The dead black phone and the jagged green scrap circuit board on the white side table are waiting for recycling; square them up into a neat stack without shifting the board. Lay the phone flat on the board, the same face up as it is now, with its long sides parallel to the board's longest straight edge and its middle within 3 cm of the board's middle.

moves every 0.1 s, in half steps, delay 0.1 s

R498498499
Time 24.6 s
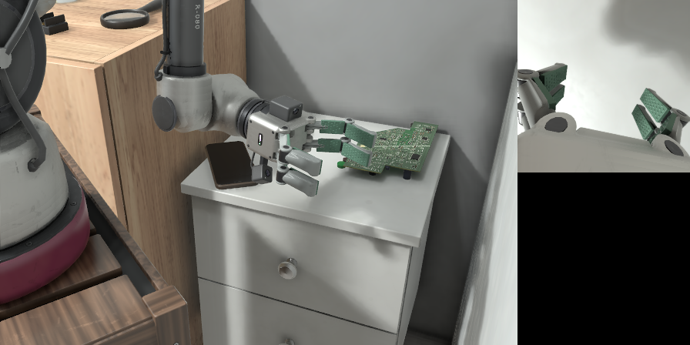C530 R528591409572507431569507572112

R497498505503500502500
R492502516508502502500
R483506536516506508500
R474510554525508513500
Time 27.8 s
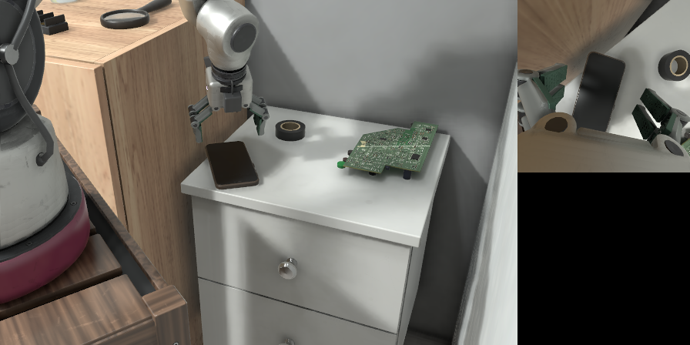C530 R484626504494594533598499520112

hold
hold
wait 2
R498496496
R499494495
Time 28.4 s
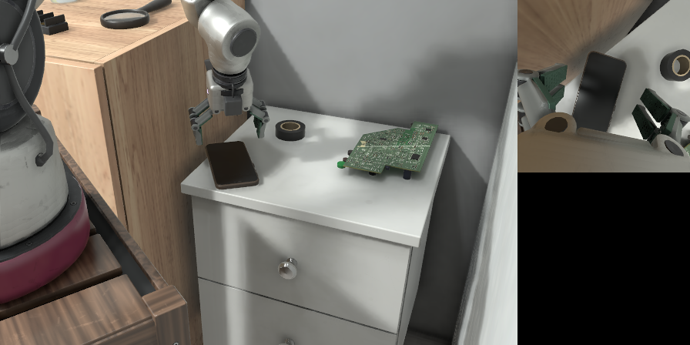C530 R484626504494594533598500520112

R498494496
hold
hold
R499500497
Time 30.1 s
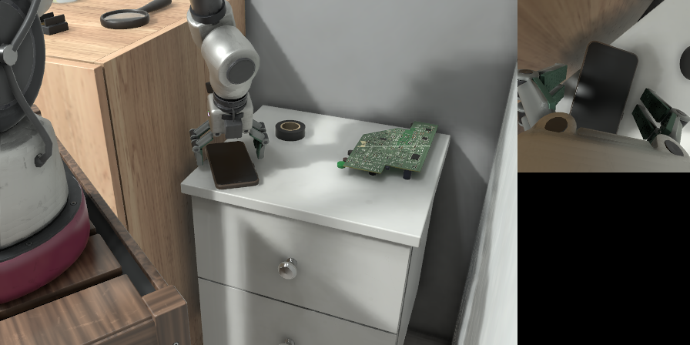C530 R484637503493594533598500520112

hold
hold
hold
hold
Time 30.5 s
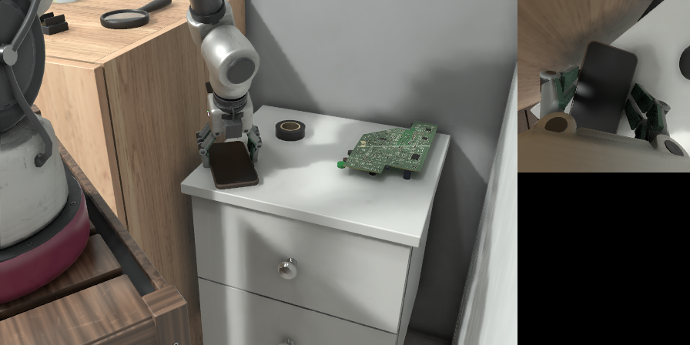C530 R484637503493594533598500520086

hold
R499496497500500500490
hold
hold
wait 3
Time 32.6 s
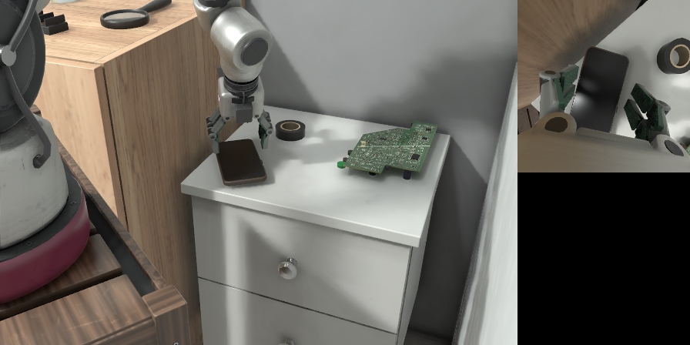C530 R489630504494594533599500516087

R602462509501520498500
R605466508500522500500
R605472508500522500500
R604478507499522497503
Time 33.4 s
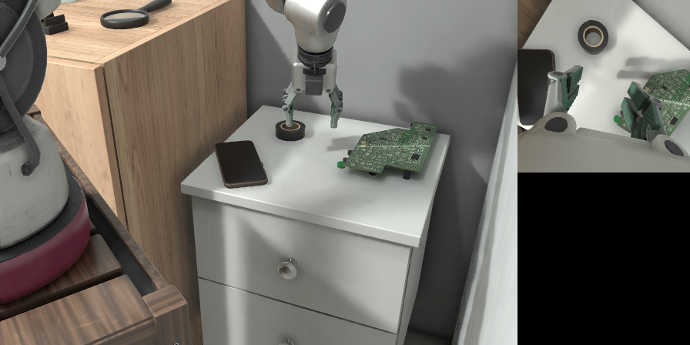C530 R526618508503594533600501490077

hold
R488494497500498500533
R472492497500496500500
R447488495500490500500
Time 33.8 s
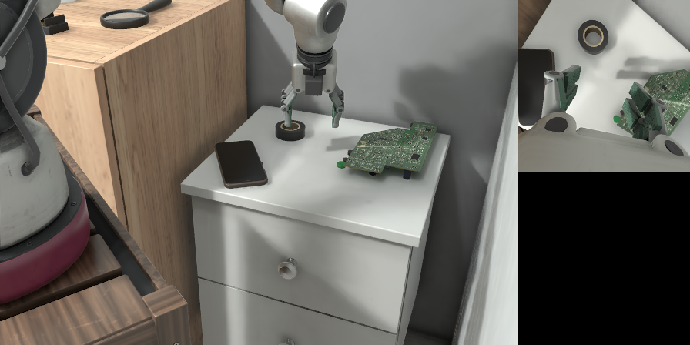C530 R526618508503594533600500491089

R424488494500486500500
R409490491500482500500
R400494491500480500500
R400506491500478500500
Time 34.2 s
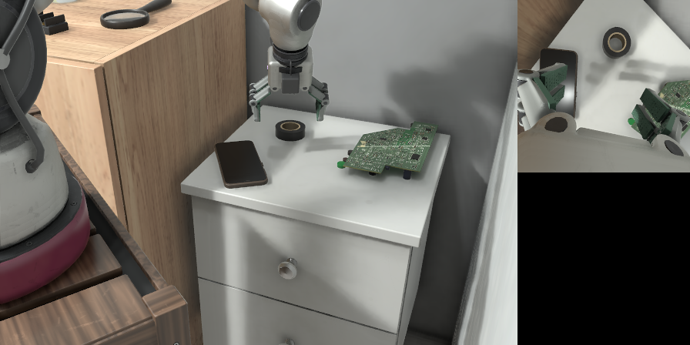C530 R514617507500594533600500498112

R405518491500480500500
R424532494500482500500
R445538494499486502500
R472534497501492503500
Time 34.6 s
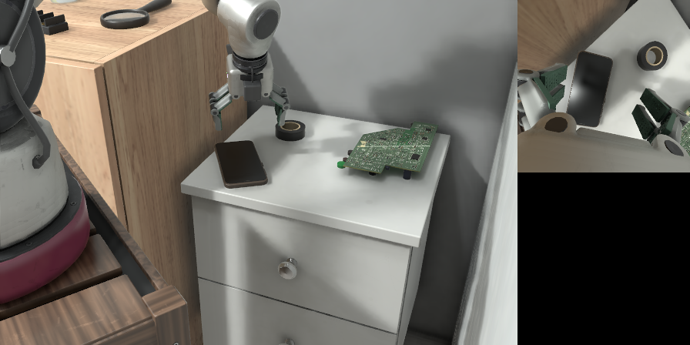C530 R493620505496594533599499514112

R488522497
R499510497
R499500497500500500500
hold
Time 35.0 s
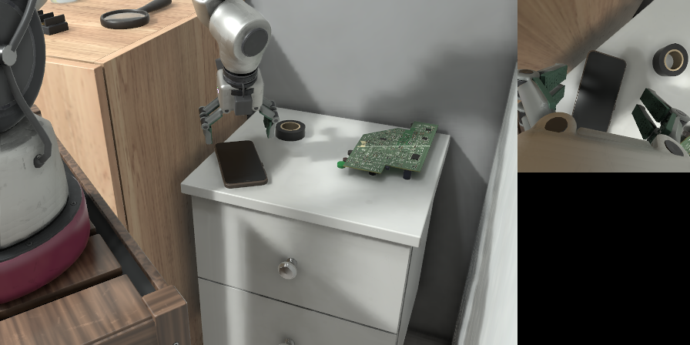C530 R489626505494594533598500518112

R498496499
hold
R500500500
R499512497
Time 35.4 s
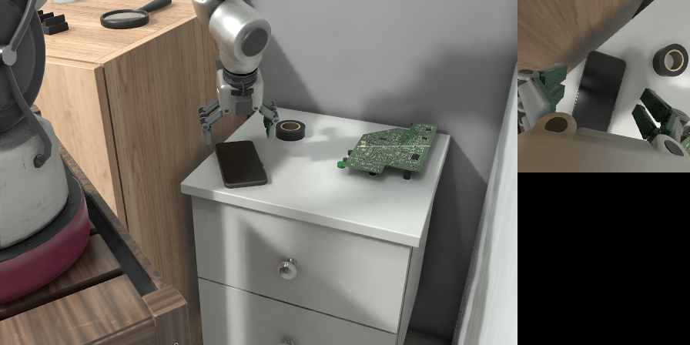C530 R489626505494594533598500518112

R498528496
R496540495
R498544496
R499534497
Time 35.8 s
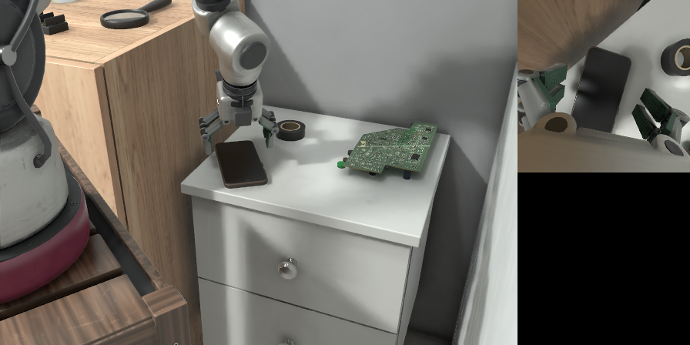C530 R489633504494594533598500518112

R499520497
R498506499
hold
hold
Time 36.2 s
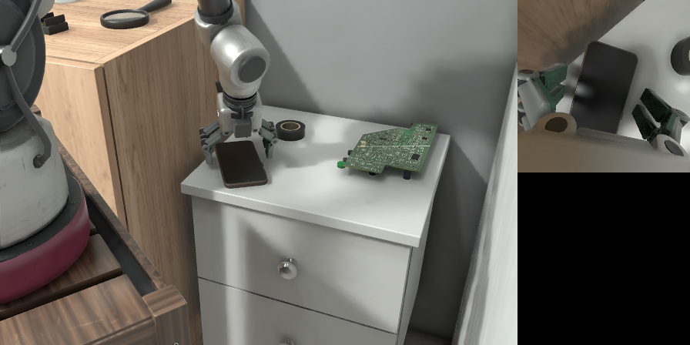C530 R489638504494594533598500518112

R499496497500500500467
hold
hold
hold
hold
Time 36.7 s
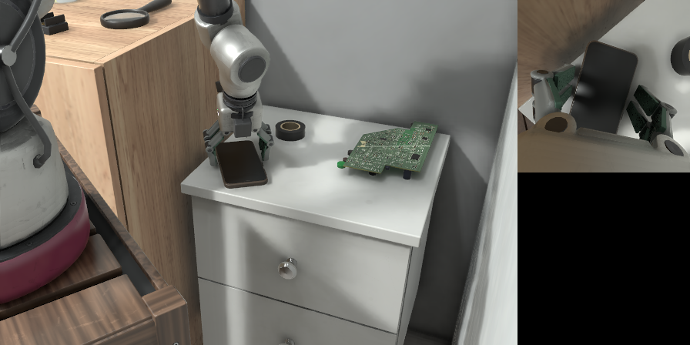C530 R489637504494594533598500518087

hold
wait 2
R503488499500500500490
R507476500
R522458502500504500500
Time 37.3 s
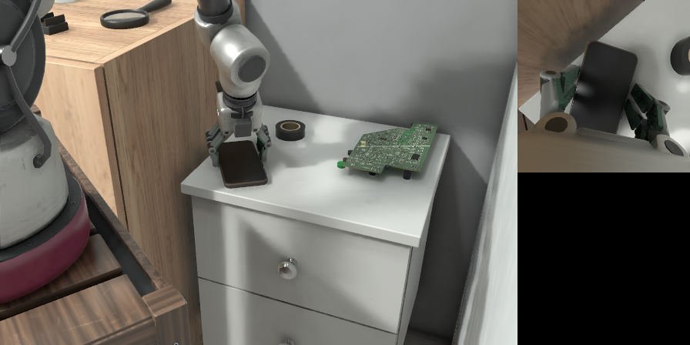C530 R489637504494594533598500518086

R540448503500508500500
R568442504500514500500
R590444506501518498500
R604452510501520498500
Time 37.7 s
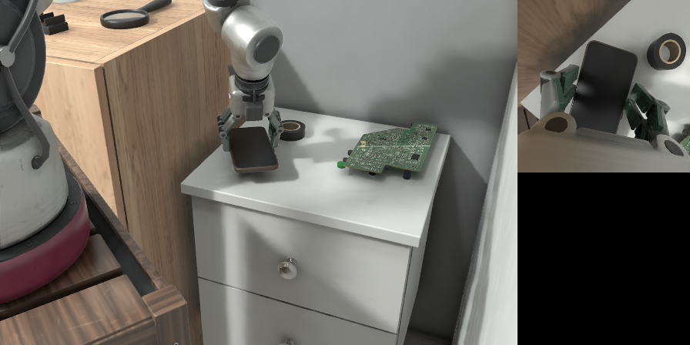C530 R497628505496594533599500513086

R610460511501522498500
R611466509500524500500
R613470510501524498500
R614476509501524498500
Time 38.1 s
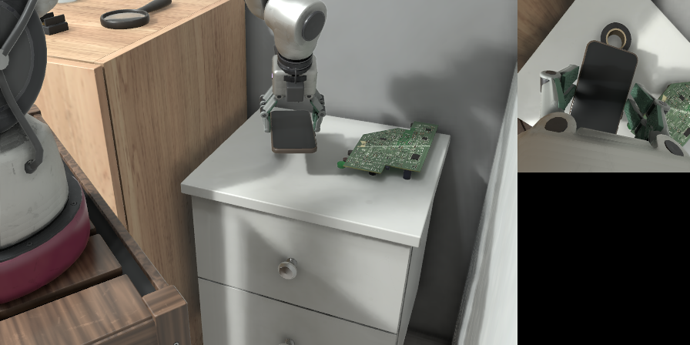C530 R519620508500594533600501497086

R614484509501524498500
R616490510501526498500
R616494510501526498500
R614504509501524498500
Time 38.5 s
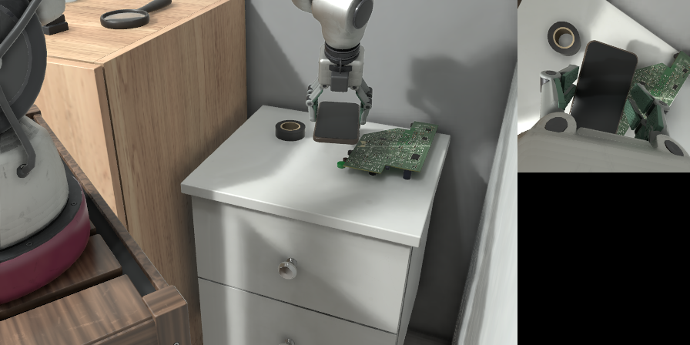C530 R543617510506594533598500480086

R611516509501522498500
R595532509501520498500
R573542507501518498500
R541540502
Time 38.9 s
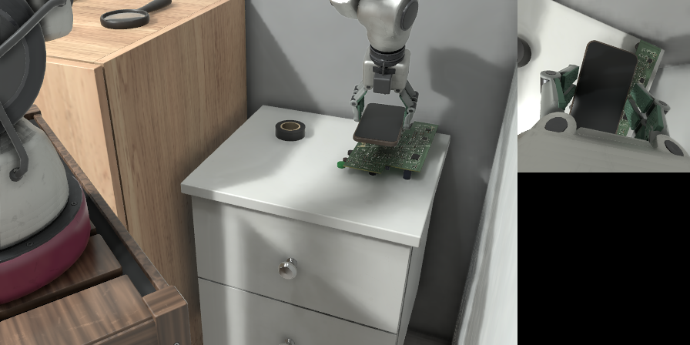C530 R563620512511594531594500466086

R518528502501504498500
R502512501
R498502499
hold
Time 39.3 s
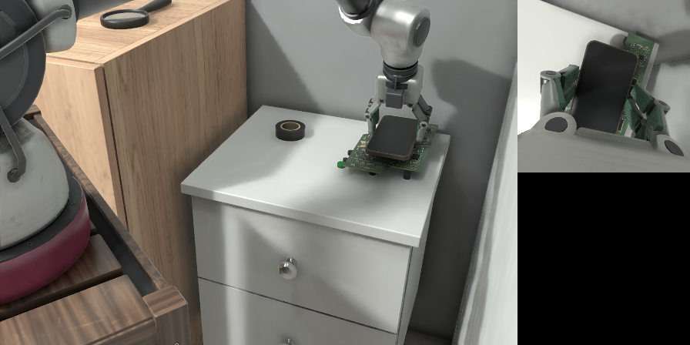C530 R571628513514594531592500460086

hold
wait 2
R497496501
hold
R497496501500502500500
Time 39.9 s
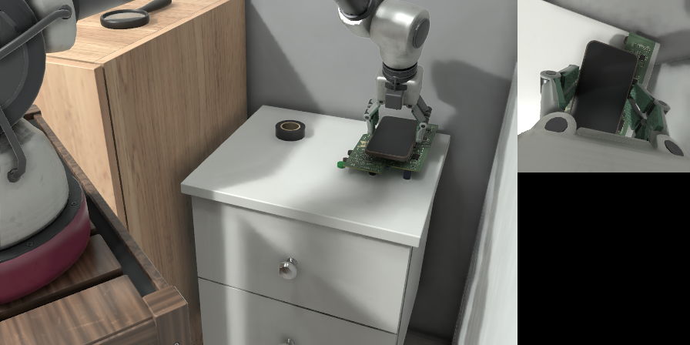C530 R571628513514594531592500460086

hold
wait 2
R499496497
R498502499
R498504499
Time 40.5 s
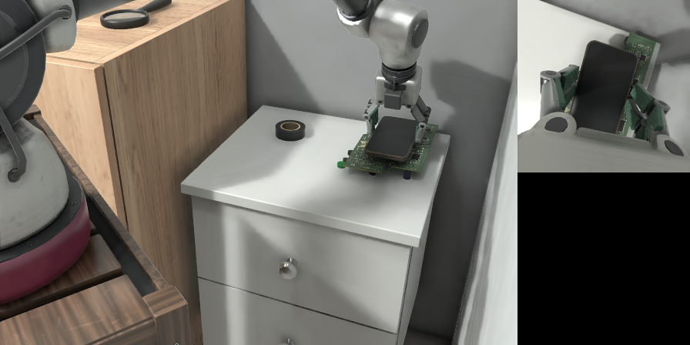C530 R571629513514594531591500459086

R498504499
R501500498
R499500497
R498500499
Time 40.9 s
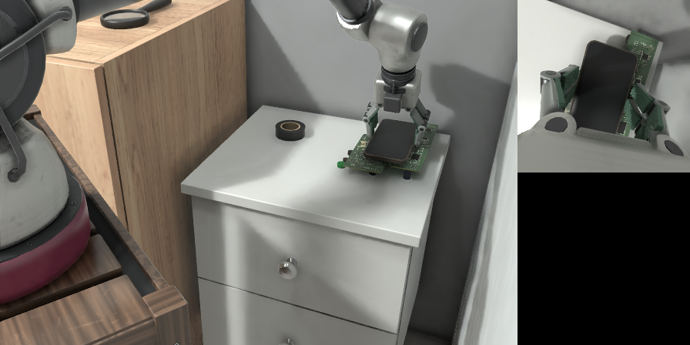C530 R571630513514594531591500459086

R498500499
R498496499
hold
hold
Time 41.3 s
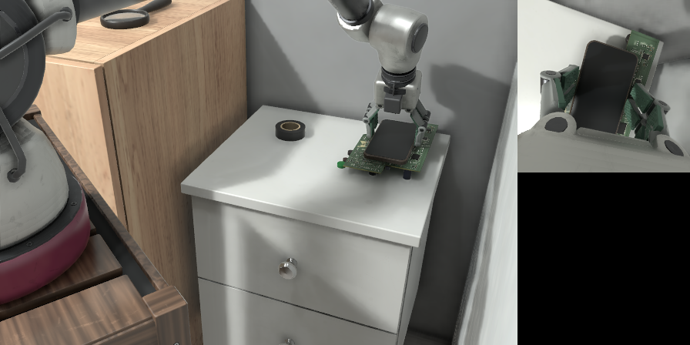C530 R571631513514594531591500459086

hold
hold
hold
R498496499500500500526
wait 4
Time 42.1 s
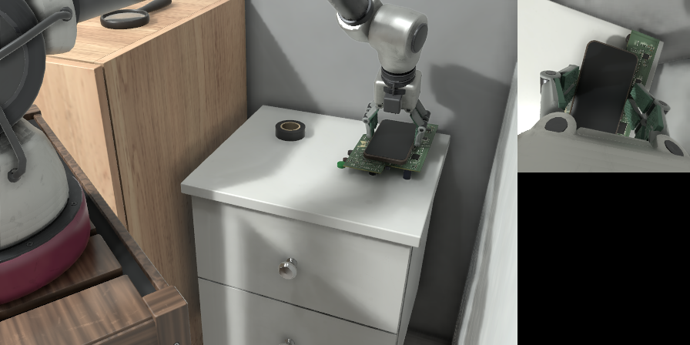C530 R571631514514594531591500459090

hold
R499494497
R499482497
R497464493
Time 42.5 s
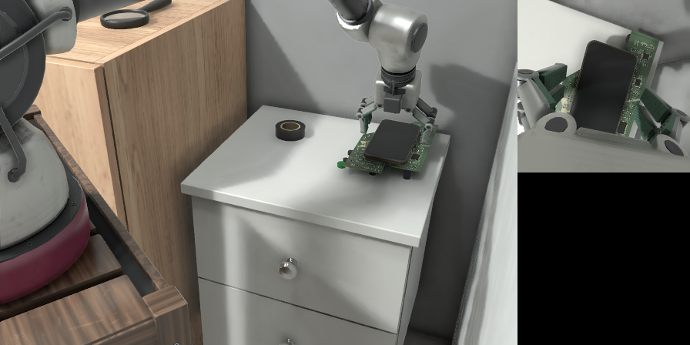C530 R571630513514594531591500459112

R491434485
R481412474
R474404466
R472416462
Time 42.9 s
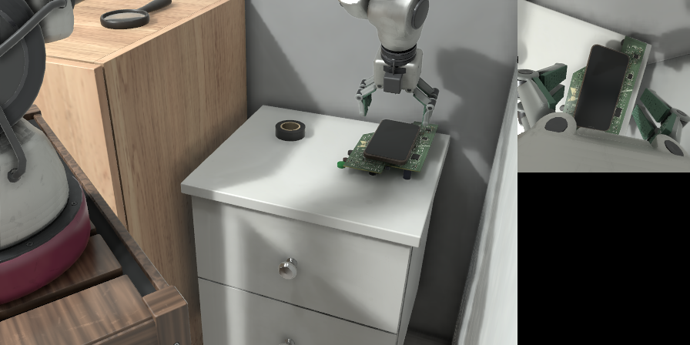C530 R569617510514594531591500459112

R478440468
R486460477
R491482488
R496490495
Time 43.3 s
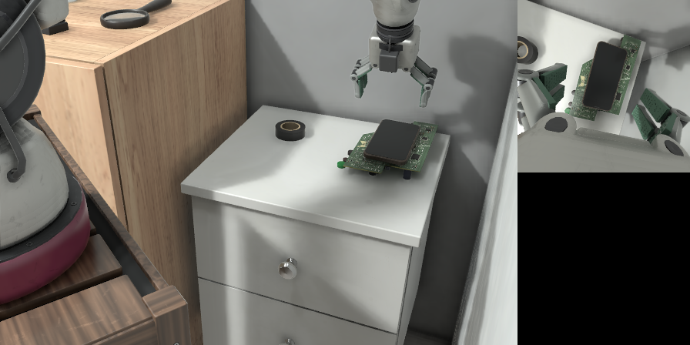C530 R565606504514594531591500459112

hold
hold
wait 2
R501496498
hold
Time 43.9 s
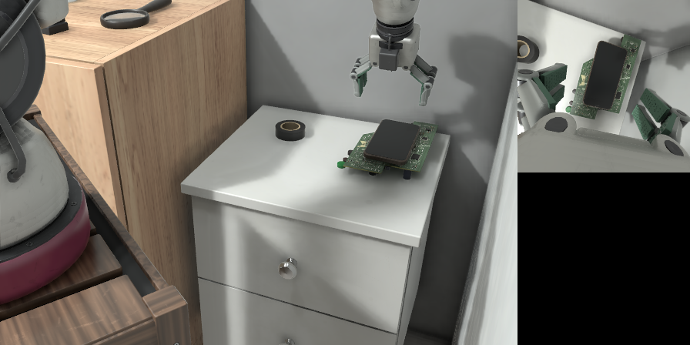C530 R565606504514594531591500459112

hold
hold
hold
hold
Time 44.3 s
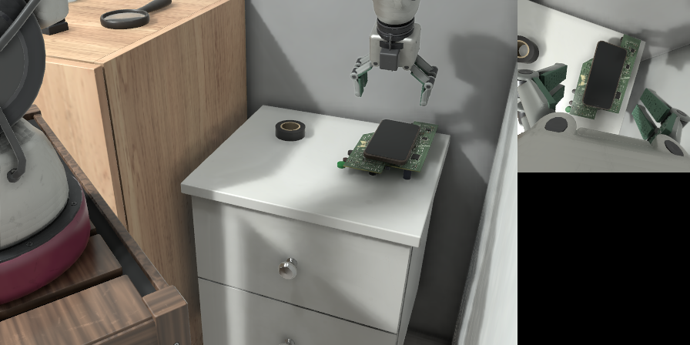C530 R565606504514594531591500459112

hold
hold
hold
hold
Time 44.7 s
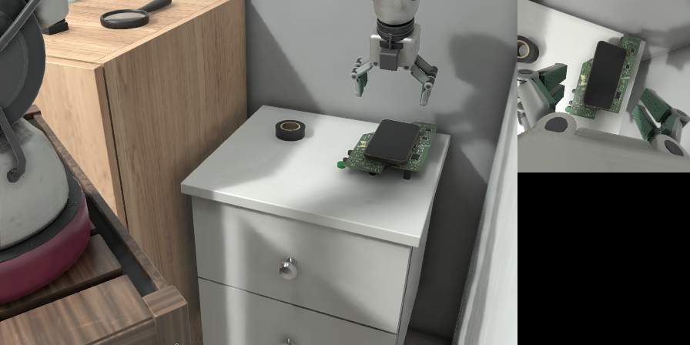C530 R565606504514594531591500459112

hold
hold
hold
hold
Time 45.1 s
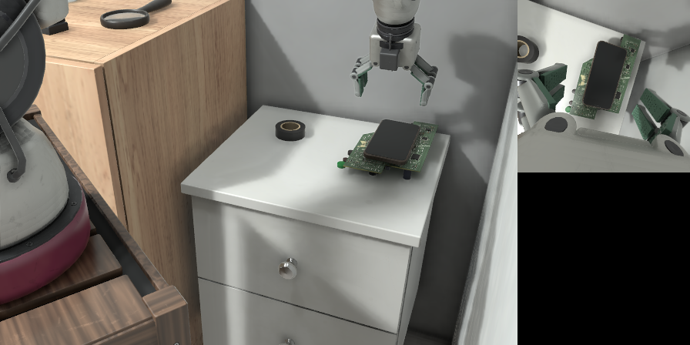C530 R565606504514594531591500459112

hold
hold
hold
hold
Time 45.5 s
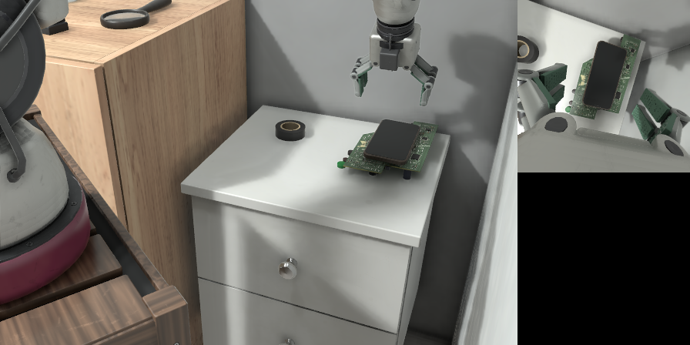C530 R565606504514594531591500459112

done
